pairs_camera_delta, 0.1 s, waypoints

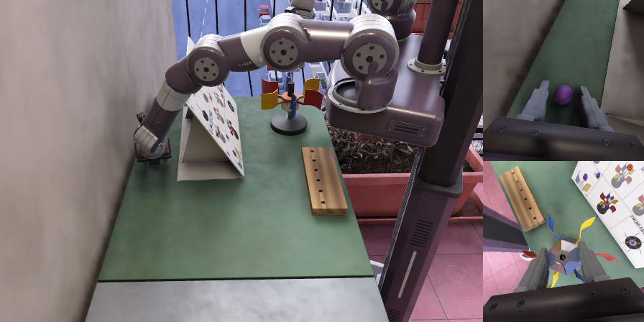R 158 -300 1302, -15 98 12, -95 -18 26, 47. L -257 -9 1266, -13 22 97, 98 -14 17, 46. Base. Camera 781, -1 -79 -61

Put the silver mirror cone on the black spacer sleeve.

R: position x=+0 y=+5 z=+3 rotation rx=-0.4 ry=+0.1 rz=+0.3 grip=-6 | L: position x=+0 y=+0 z=+0 rotation rx=-0.2 ry=+0.0 rz=+0.1 | base forward=+0 left=+0 turn_left=+0.0
